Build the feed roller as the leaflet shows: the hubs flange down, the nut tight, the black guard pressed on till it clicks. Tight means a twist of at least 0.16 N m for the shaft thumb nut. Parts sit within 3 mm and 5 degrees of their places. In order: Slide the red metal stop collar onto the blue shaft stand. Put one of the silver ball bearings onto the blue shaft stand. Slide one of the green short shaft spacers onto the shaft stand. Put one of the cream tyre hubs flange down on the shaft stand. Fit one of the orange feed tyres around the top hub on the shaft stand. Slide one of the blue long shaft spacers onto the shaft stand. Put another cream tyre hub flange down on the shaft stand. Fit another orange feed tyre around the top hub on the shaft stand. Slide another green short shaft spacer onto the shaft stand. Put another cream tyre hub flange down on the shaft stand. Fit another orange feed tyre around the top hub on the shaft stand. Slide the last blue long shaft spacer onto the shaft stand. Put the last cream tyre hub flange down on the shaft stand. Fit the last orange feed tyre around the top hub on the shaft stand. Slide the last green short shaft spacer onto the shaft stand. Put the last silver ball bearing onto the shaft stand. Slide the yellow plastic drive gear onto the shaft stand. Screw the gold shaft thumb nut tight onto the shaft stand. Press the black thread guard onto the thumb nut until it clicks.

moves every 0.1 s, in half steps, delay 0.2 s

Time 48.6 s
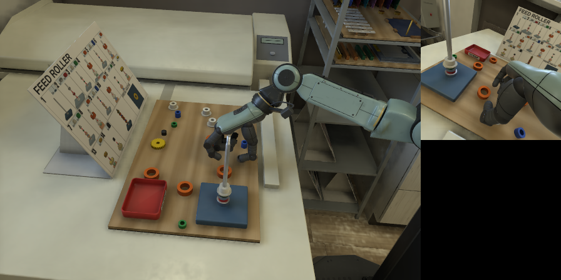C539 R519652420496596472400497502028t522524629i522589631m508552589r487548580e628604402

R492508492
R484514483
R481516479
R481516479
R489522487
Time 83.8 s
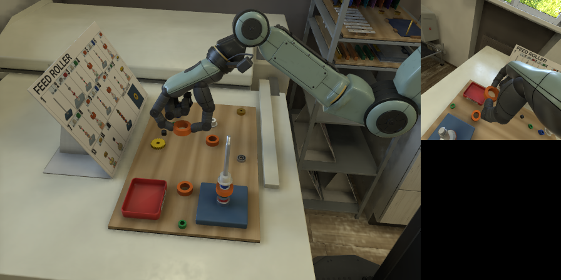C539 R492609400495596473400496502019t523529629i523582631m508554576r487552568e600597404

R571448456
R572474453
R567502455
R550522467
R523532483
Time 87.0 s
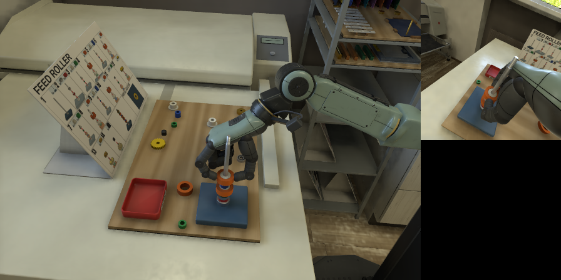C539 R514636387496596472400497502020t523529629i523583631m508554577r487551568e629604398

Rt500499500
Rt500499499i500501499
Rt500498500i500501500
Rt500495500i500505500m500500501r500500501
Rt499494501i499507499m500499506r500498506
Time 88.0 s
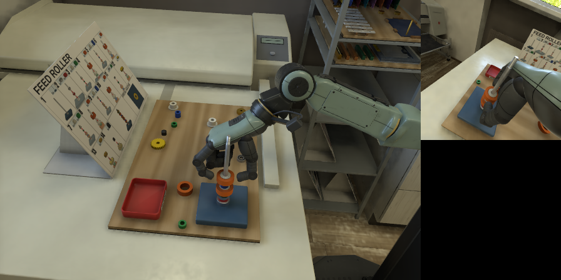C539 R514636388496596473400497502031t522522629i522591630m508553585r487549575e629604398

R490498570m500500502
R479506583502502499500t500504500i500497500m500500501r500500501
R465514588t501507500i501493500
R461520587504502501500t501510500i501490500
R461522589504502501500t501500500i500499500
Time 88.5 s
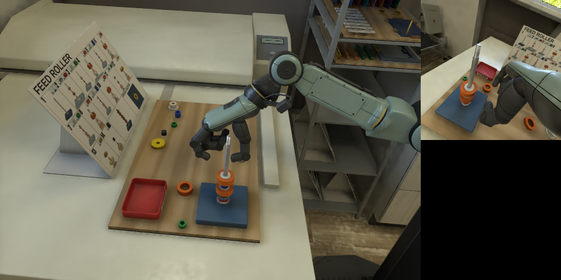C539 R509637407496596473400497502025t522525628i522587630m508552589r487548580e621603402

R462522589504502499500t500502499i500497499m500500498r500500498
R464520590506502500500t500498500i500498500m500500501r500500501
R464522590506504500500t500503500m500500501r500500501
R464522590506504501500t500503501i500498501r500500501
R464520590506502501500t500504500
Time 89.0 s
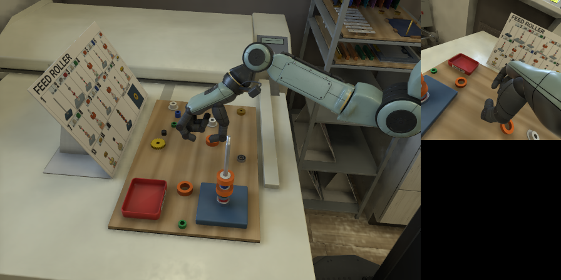C539 R497644434496597476400497504017t522530628i523580630m508552590r487548580e607599412

R466520590506502501500t500500499i500498500
R466522592506504500500t500503499i501495498m500500497r500500497
R464522592t500501501i500499500m499500500r500500499
R466518584504502501500t500502500i500498499m500500499
R471516573t500500501i500502501m500500502r500500502
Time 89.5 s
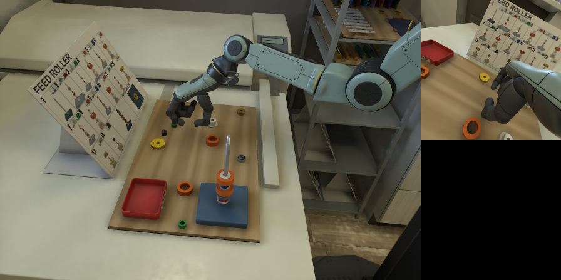C539 R488649457496598479400497506012t522533628i524577630m508552588r487548578e592589426

R476514562m500500501
R482510547
R488506530
hold
hold
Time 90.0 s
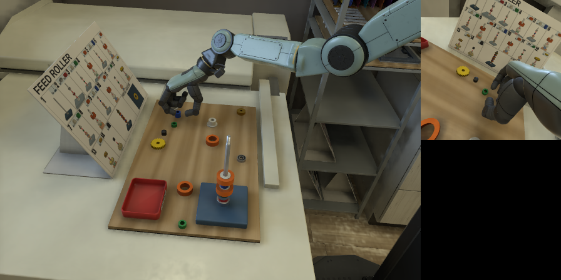C539 R481653472496598480400497506013t522533629i524578631m508552590r487548580e582577438

R500500498
hold
hold
R492508492
R484514483
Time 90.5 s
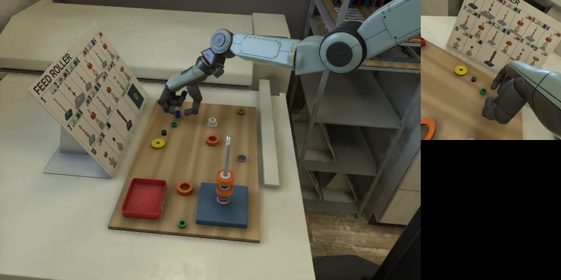C539 R481653473495598481400497506013t522533629i524578631m508552590r487548580e581577438

R477516478
R479518478
R487520488
R497524497
R500522502
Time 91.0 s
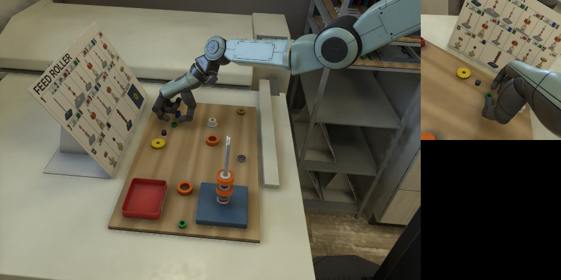C539 R477658468496598481400497506013t522533629i524578631m508552590r487548580e576573438

R500518500
R500508500
hold
Rt499500500
Rt499503500i500497500
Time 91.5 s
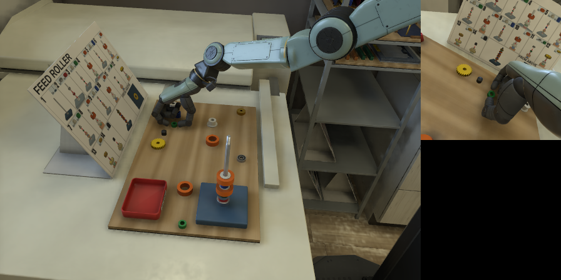C539 R476661468495598481400496506013t523534629i524578631m508552590r487548580e574570439

Rt499505500i500495500
Ri500495500
Rt500504500i501495500
Ri501495500
Ri501495500
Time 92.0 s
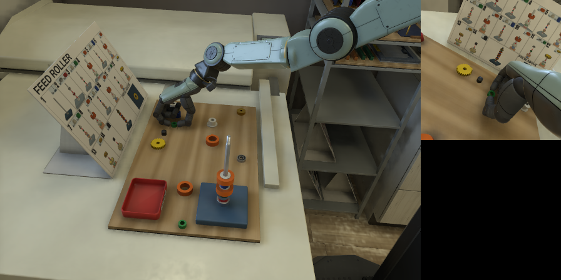C539 R477661468495598481400497506006t522537628i524573631m508552590r487548580e574570439

Rt500498500i500499500
Rt500501499i500498498m500500499r500500499
R500504498t500504498i500496497m500500496r500500496
Rt501506498i501494497
Rm500500496r500500496
Rt500507498i501493497m500500496r500500497
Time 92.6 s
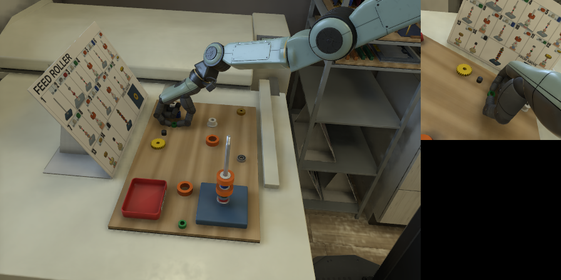C539 R476661468495598481400497506004t522538628i524570630m508552587r487548578e574570439

Rr500500497
Rm500500496r500500497
Rm500500496r500501497
R500492500
R500474498m500500496r500501497
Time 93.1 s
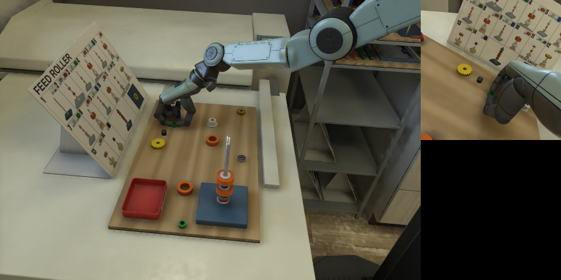C539 R476661468495598481400497506004t522538628i524570630m508552581r487548573e574570439

R502460490t501504499i501495498r500501497
R510460478i501496498m500501497
R514464469i501495498r500501498
R515466467t500505498i501494497m500501499r500502499
R517464459t500506498i501493497
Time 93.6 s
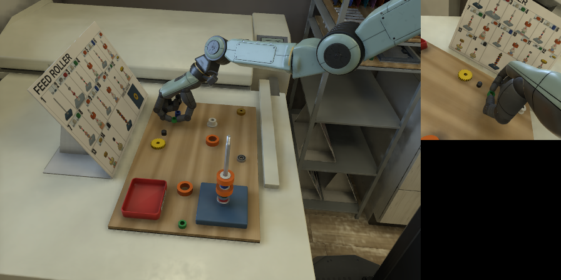C539 R478653465495598481400496506004t523538628i524570631m508553576r487550568e582580432

R522462448t500507498
R526458441
R530452431500498500500
R533448422
R534444416499498498500
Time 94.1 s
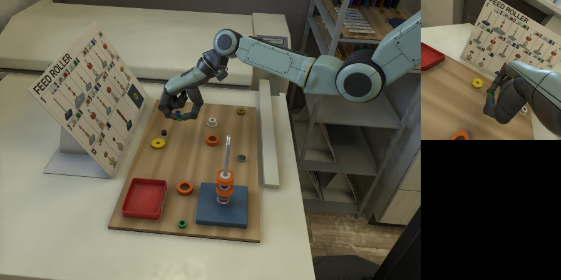C539 R484642452495598482400496507004t522539628i524570631m508554576r487552568e594591421

R535442414499496498500
R534442416
R536442416
R537440414
R535442414499496498500
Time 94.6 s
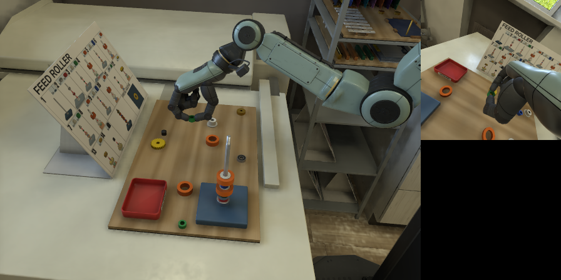C539 R494626429495598482400496505004t522539628i524570631m508554576r487552568e604598410

R535442414
R535442414
R537442414496498499500
R534440416
R534450418499496498500
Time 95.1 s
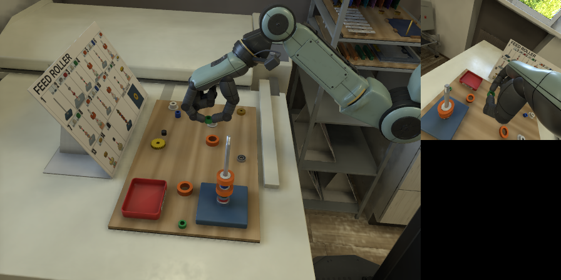C539 R505610406495598482400496504004t522539628i524570631m508554576r487552568e610600403

R533460422
R522488446
R508518475
R502522492t500505498
Rt501503499i501496498
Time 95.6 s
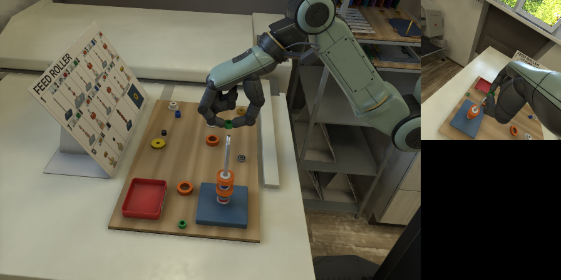C539 R513601388496598482400496502004t522539628i524570631m508554576r487552568e613601398

Rt501502499m500500501r500499500
Rm500500502r500499501
Rt500502499r500499502
Rt500503499
R498502500
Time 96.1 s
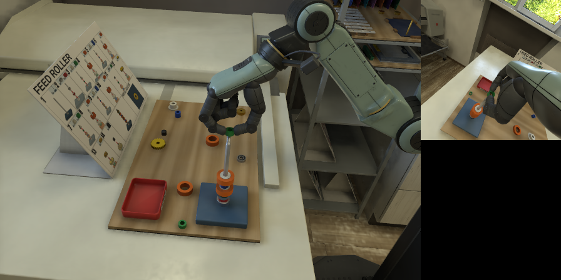C539 R514603387497598481400497502005t523538628i524570631m508554577r487551568e614601398

R498510500
R500520500
R502524500
R502524500
R500526500498500501500
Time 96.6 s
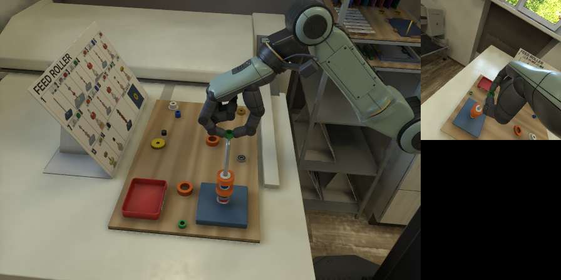C539 R513606387497598481400497502005t523538628i525570631m508554578r487551570e616602398

R500526500496500501500
R500542500491500502500
R500564502487500501500
R502578500t500504499m500500501
R502582500m501500500r500500499
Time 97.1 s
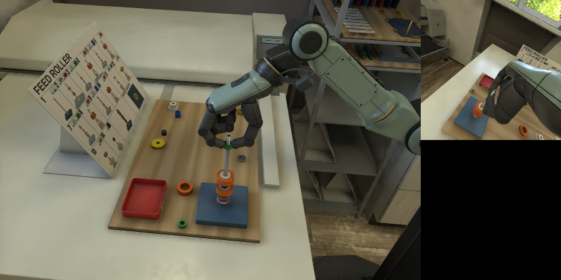C539 R513616387496597476400497502005t522538628i525570631m508554578r487551570e622603398

R500566500t501505498i501495497m500500499
R500542500500502502500t501506498i501494497m500500498r500501498
R502520500
Rt500503499i500497498
Rm500500501r500500501
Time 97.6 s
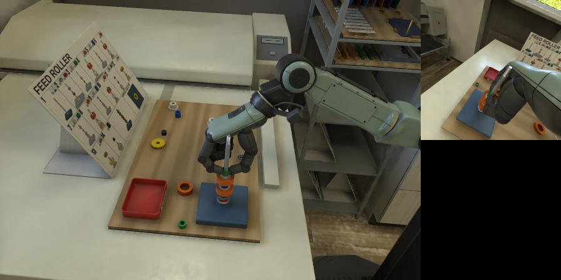C539 R513632387496596473400497502004t523538628i525570631m508554577r487552568e628604398

Rr500499501
Ri500497499
Rt500501500i500499500
Rt500499500i500500501m500500499r500501499
Ri500501500
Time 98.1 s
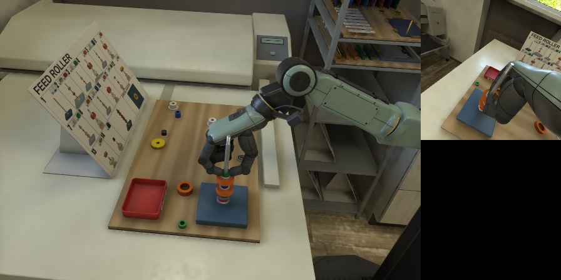C539 R514633387496596473400496502005t522538628i524570631m508554577r487551569e628604398

hold
Rt500499500i500501499
Rt500497500i500502499
Rt500493501i499508499m500499503r500499502
Rt500495500i499508500m500499507r500497507
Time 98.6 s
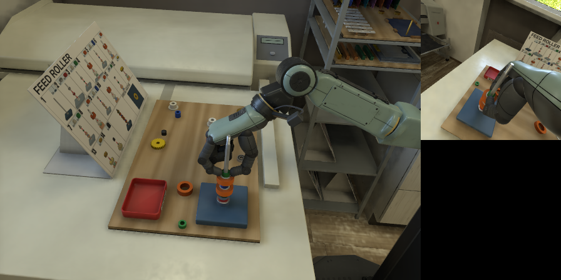C539 R514633387496596474400496502007t522536628i524572631m508554576r487552568e628604398

Rt500498500m500500507r500497508
Rt500501500m500500507r500498508
R500498516m500500506r500499505
R501494537t500501500m500500505r500500504
R500496562r500500502
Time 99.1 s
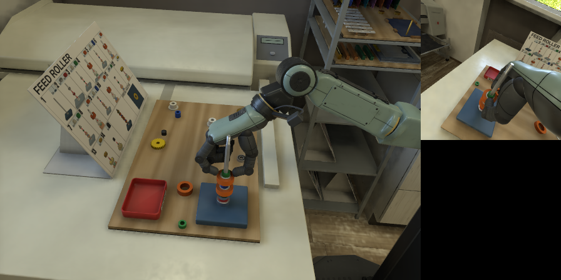C539 R514633388496596474400496502015t522532629i523580630m508553585r487549577e628604398

R500502587t500499500i500501500m500500502
R501514599i500502500
R500522605
R500528605t500499500
R498526605
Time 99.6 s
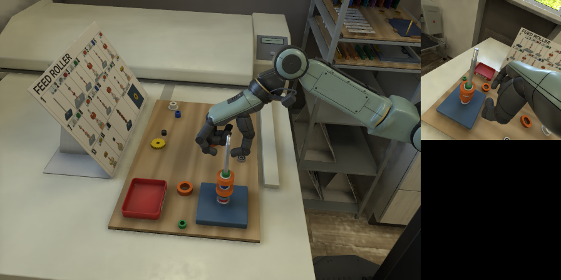C539 R513634409496596473400496502016t522531629i523581630m508552590r487549579e624603402

R500528605500500498500
R500526605
R500526605
R500526605502500500500
R498526605
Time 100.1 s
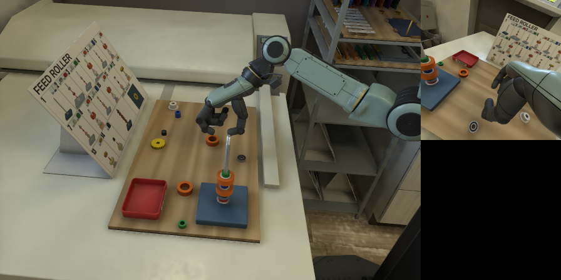C539 R512643441497596472400497502017t522531629i523582630m508552590r487549579e615600413

R498526605
R499526599
R499524591
R500518572
R500510549
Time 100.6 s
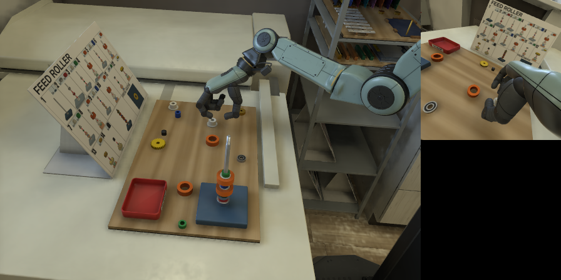C539 R511649467496596472400497502017t522531629i523582630m508552590r487549579e605593429

R502504523
R500500506
hold
hold
R492508492
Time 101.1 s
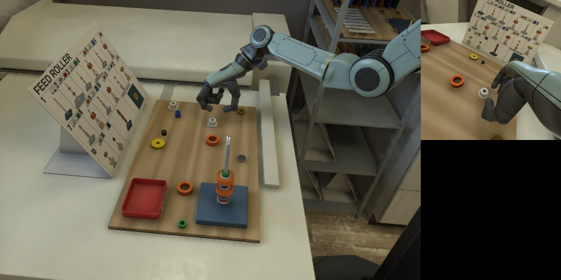C539 R511651476496596473400497502017t522531629i523582630m508552590r487549579e602590434

R484514483
R481516479
R481516479
R488522484
R495524495
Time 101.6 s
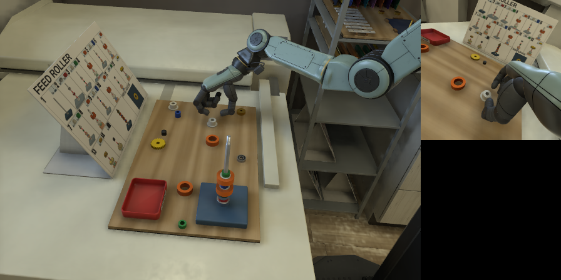C539 R507655472496596473400497502017t522531629i523582630m508552590r487549579e601590432

R500522500
R502518500
R502510500
R500502500
hold
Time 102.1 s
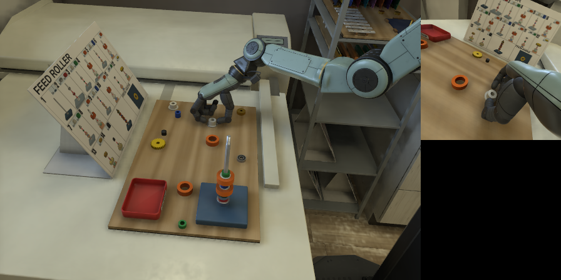C539 R507660471496596473400497502017t522531629i523582630m508552590r487549579e600590433

Rt500504500i500496500
Rt500505500i500495500
Ri500495500
Ri500495500
Ri501495500
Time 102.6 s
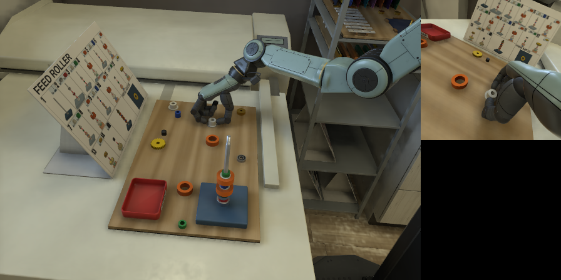C539 R507660471496596473400497502011t522535629i523578631m508552590r487549579e600590433

Rt500502500i500498500
Rt500500499i500498499m500500499
Rt501503498i501496498m500500496r500500497
Rt501505497i501494496r500500496
Rm500500496
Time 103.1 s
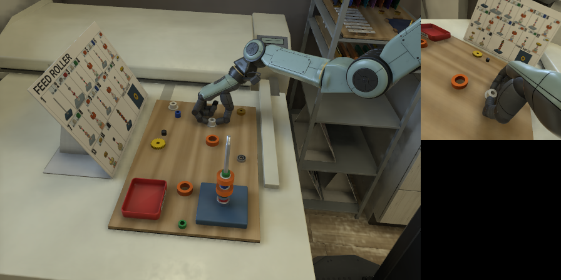C539 R507660471496596473400497502009t522535629i524575631m508552589r487549579e600590433

Rt501507498i501493498m500500496r500500497
Rm500500496r500500497
Rm500500496r500500497
Ri501493497m500500496r500501497
Rm500500496r500501497
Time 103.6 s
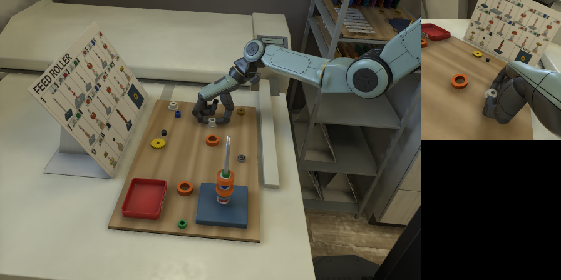C539 R507660471496596473400497502008t522536628i524574631m508553582r487549574e600590433

R500490500
R500472498m500501497r500501497
R502454484
R502442461
R502438436r500501498
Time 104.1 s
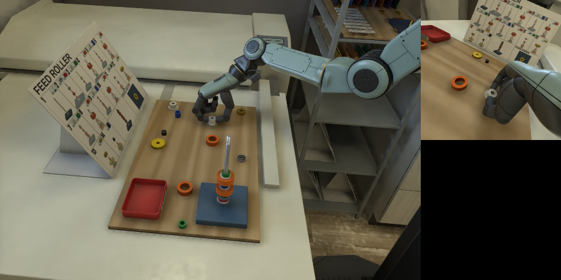C539 R507656471496596473400497502008t522536629i524574630m508553577r487550569e602591431

R505440419498500500500
R504442412
R504442412
R504442412
R504442412
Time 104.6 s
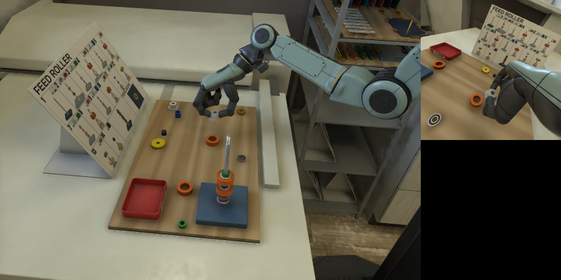C539 R508639451496596473400496503008t522536629i524574630m508554576r487551567e609598418

R505440410
R505442410
R505442410
R505442410
R504440412
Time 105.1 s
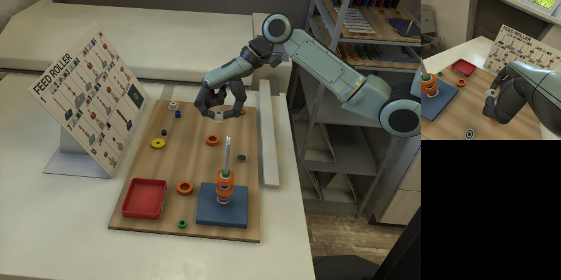C539 R510623427496596473400496503008t522536629i524574630m508554576r487551567e615601408

R506442413
R504442412
R504442412
R504446414
R504458420
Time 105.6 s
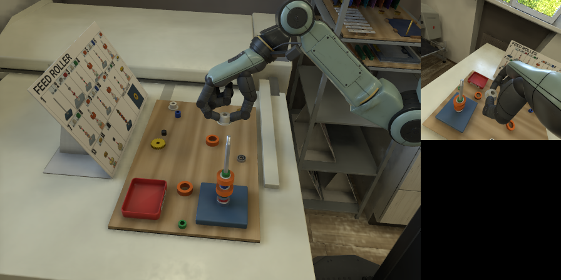C539 R513605400496596473400496503008t522536629i524574630m508554576r487551567e614601403

R503480439
R502510468
R501522488
hold
R500502502
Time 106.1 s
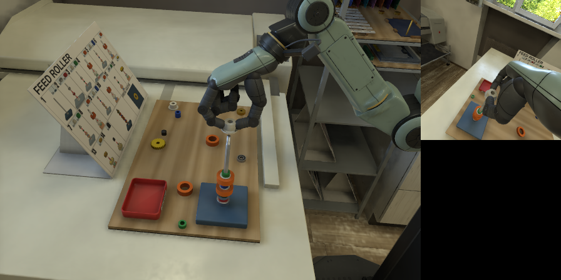C539 R514602387496596473400497502008t522536629i524574630m508554576r487551567e614601399

hold
hold
R500502500
R500504502
R500510502
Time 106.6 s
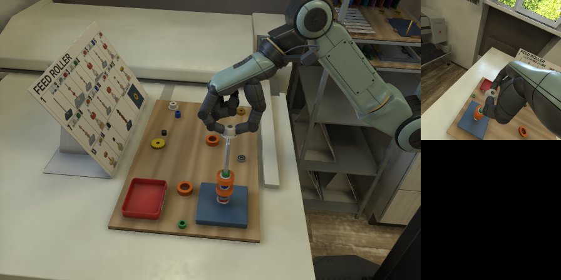C539 R514602387496596473400497502008t522536629i524574630m508554576r487551567e614602399

R500518500
R500524500
R500524500
R500524500
R500526500
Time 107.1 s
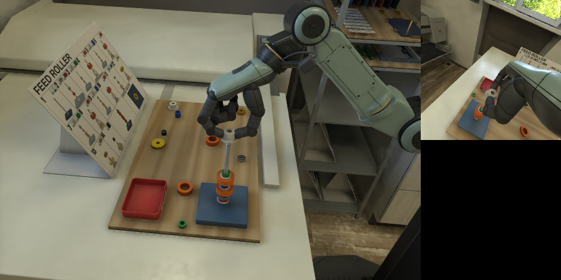C539 R514607387496596472400497502008t522536629i524574630m508554576r487551567e617602399

R500540500
R502556500
R500570500
R500574500
R502556499
